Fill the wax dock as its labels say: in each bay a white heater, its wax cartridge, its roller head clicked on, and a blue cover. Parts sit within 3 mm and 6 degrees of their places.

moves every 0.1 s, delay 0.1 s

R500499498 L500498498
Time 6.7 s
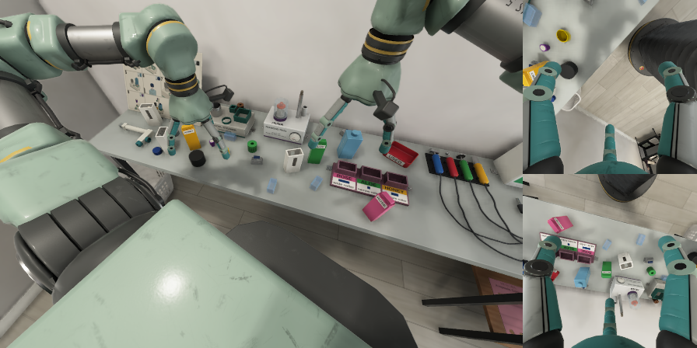C553 R546567328500600500419500559142t500418647i571541647m429541647e593528279 L461589343500600500581500442142t500582647i571459647m429459647e393531327

hold
L500498499500499500500
L499499500500498500500
L498499501500496499500
L497500501500494499500e496505498
L496500502500492498500
L495501502499490498500e496504496
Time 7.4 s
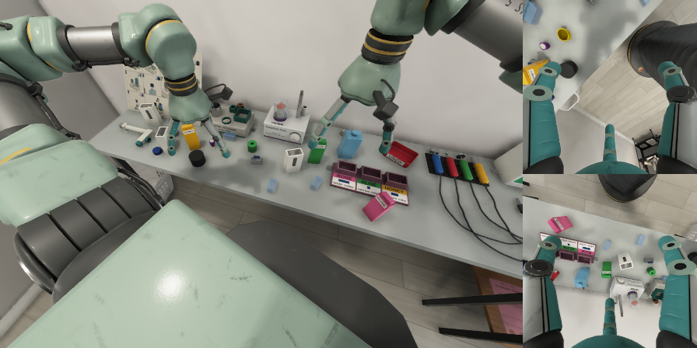C553 R546567328500600500419500559142t500418647i571541647m429541647e593528279 L461590344501600499584499446142t500582647i571459647m429459647e392533326

L495501503499488498500e495506496
L495501504499486498500e495506496
L495502504498485497500e496512497
L495503505498484497500e495514497
L496505505497484497500e496515498
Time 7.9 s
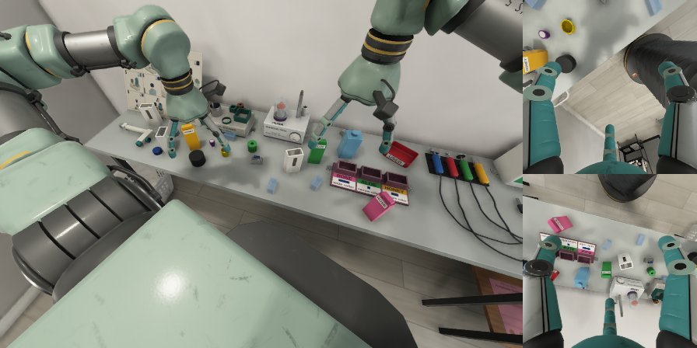C553 R546567328500600500419500559142t500418647i571541647m429541647e593528279 L459591346505600498593495463142t500582647i571459647m429459647e390537324

L498505505497483497500e497515499
L499506505496482496500e498518500
L501506506496482496500e498518501
L503507506496482496500
L506508506495482497500e503523506
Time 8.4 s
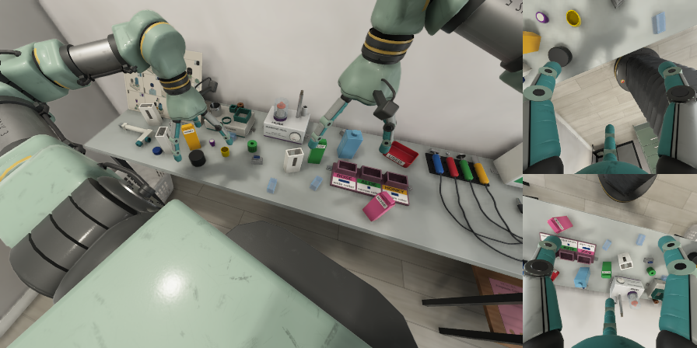C553 R546567328500600500419500559142t500418647i571541647m429541647e593528279 L459593349511599494599488488142t500582647i571459647m429459647e389544324

Re498500501 L509508506495483497500e507525509
L512507506494483498500e509527513
L514506507495484498500e512522513
L516505507495484499500e516519516
L518504508495485500500e517515517
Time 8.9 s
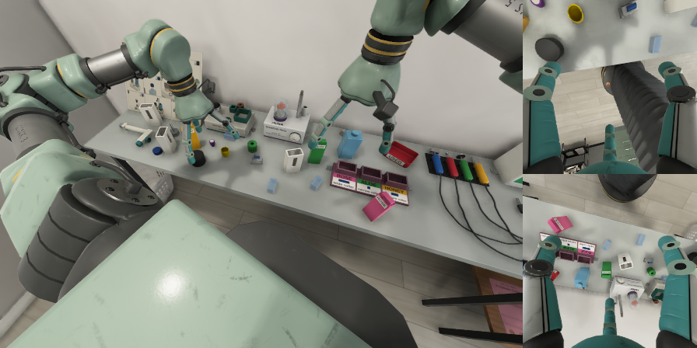C553 R546567328500600500419500559142t500418647i571541647m429541647e593528279 L464597353517598490598485514142t500582647i571459647m429459647e392553328

L520502508495486500500e519512518
L521500509496486501500e521509519
L522498509497487502500e521507519
L522496509497487503500e523502520
L521494509498488504500e524498520
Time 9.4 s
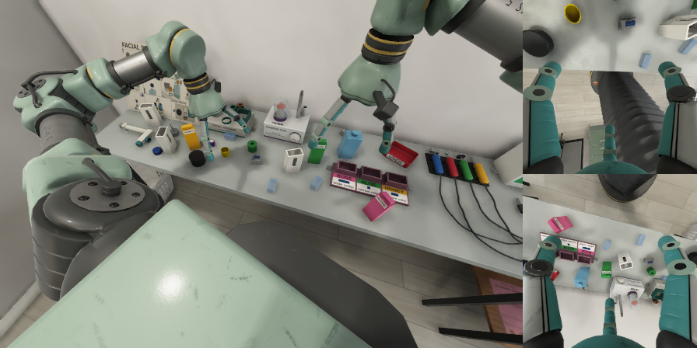C553 R546567328500600500419500559142t500418647i571541647m429541647e593528279 L473598357518597487592488537142t500582647i571459647m429459647e401556336

L520492510499488504500e524494519
L519491510500489505500e523491518
L517489510501489505500e523487517
L516488510502489506500e522485516
L514486510502489506500e520484514
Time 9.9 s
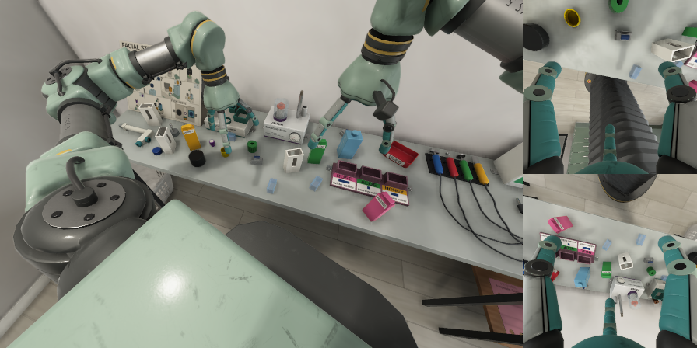C553 R546567328500600500419500559142t500418647i571541647m429541647e593528279 L480595362513598488586494550142t500582647i571459647m429459647e410552343

L512486510503490506500e519484513
Re499501501 L510485509503490506500e518483510
L508485509503491505500e517484509
L506486508504491505500e514484507
L505486508504492504500e513485506
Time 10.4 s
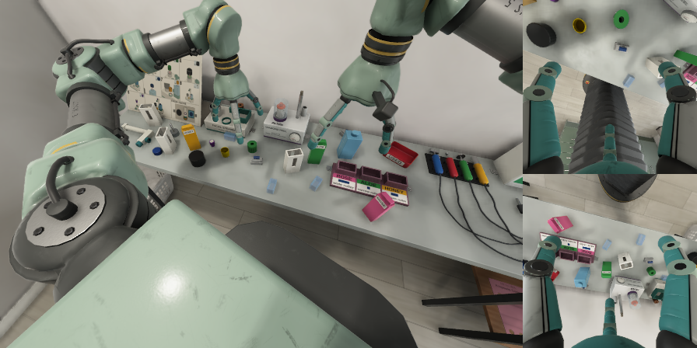C553 R546568328500600500419500559142t500418647i571541647m429541647e593528279 L484590367506600493578499563142t500582647i571459647m429459647e416545346

L504487506504493504500e512484505
L503488505503494504500e510486504
L502490504503495503500e509487503
L502491503502496502500
L501493502502497502500
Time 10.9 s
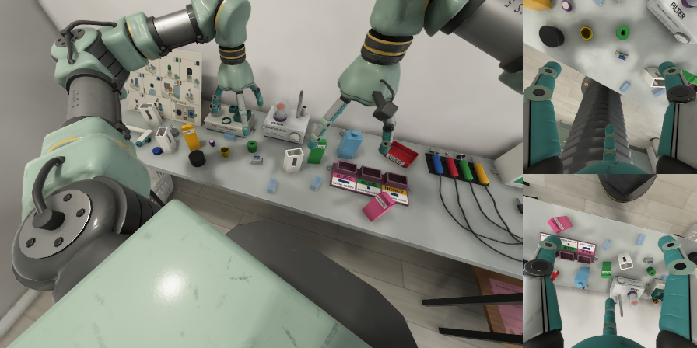C553 R546567328500600500419500559142t500418647i571541647m429541647e593528279 L486586370501600499572500570142t500582647i571459647m429459647e420539348

L501495500501498501500
hold
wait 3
L500498498
L500497497
hold
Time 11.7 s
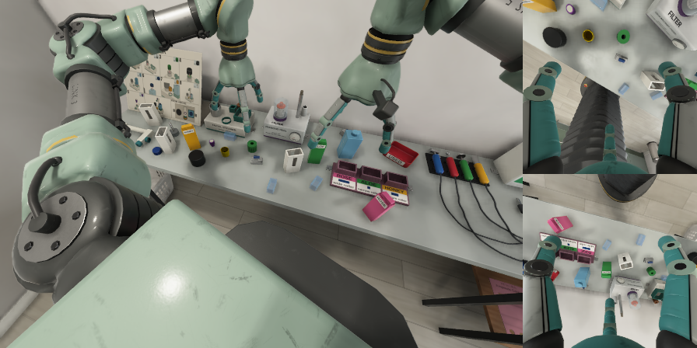C553 R546567328500600500419500559142t500418647i571541647m429541647e593528279 L486584370500600500570500572142t500582647i571459647m429459647e420538348

hold
hold
R496503497t500503500i497499500m503498500
R491509496500499500500t500512500i490494500m510494500
R483518494500494500500i490494500m510494500
R477524492500489500500t500510499i491495499m509495499
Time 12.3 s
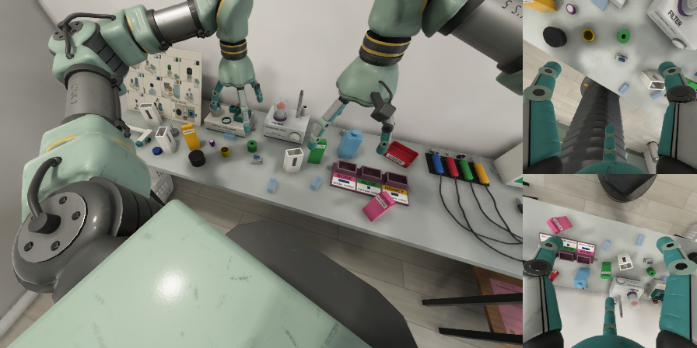C553 R543570327500600500418500557127t500428647i562536647m438536647e592530280 L486584370500600500570500572142t500582647i571459647m429459647e420538348

R472529491501483500500t500507499i491495499m509495499
R470531490501480500500t500506500i490494500m510495500
R469532490500478500500t500505500i490494500m511494500
R470532490500477500500t500506500i489494500m511494500
R470532490500477501500t500507500i490494500m510494500
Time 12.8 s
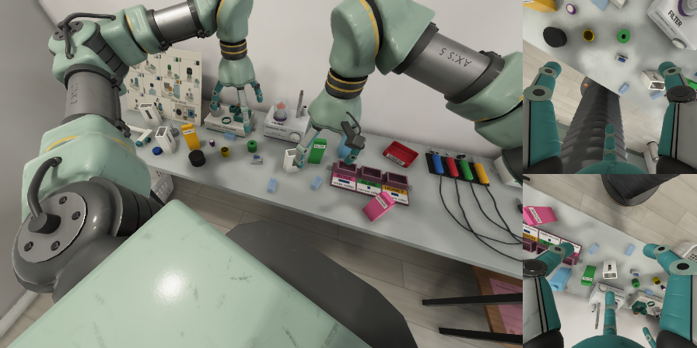C553 R532582324501600500406501535102t500437646i550529647m451529647e587539284 L486584370500600500570500572142t500582647i571459647m429459647e420538348

R470532491500477501500t500508500i490494500m510494500
R470532490500477501500t500509500i490494500m510494500 L501498498
R470531491500478500500t500509500i490494500m510494500
R470532490500478500500t500509500i495497500m504497500
R470531491501478500500t500511500i496497500m504497500
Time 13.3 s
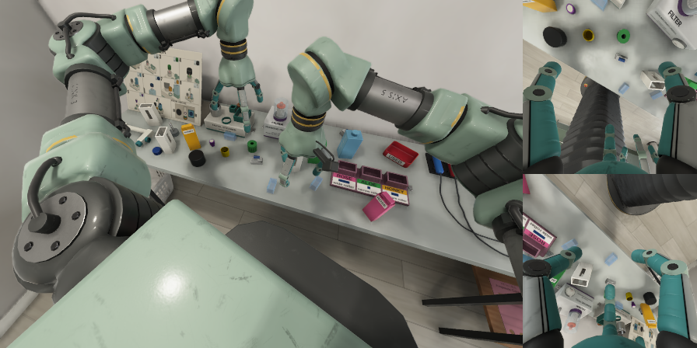C553 R520596321500600500400500502071t500450646i535520647m465520647e579547288 L486584370500600500570500572142t500582647i571459647m429459647e420538348

R473528491501480500500t500512500i497498500m503498500
R477524492500483500500t500502500i496498499m504498499
R482518493500488500500t500510498i483491495m516491495
R487513495t500502500i499500500m501500500
R493507497t500512498i489493497m511494497
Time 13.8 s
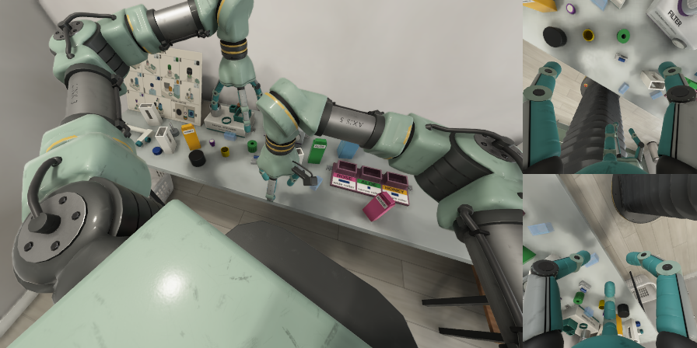C553 R509608318500600500403500476044t500464646i524514644m476514644e573553290 L486584370500600500570500572142t500582647i571459647m429459647e421538348

R497503498t500500501i507504502m493504502
hold
hold
hold
hold
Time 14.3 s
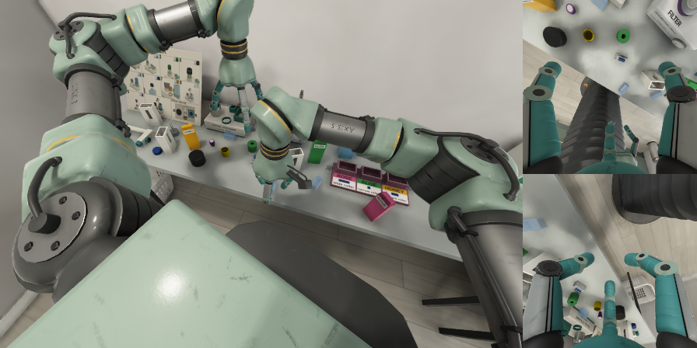C553 R508609318500600500403500476054t500465647i530517646m470518646e572554290 L486584370500600500570500572142t500582647i571459647m429459647e421538348

hold
R500498498
R501497497
hold
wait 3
B500501501
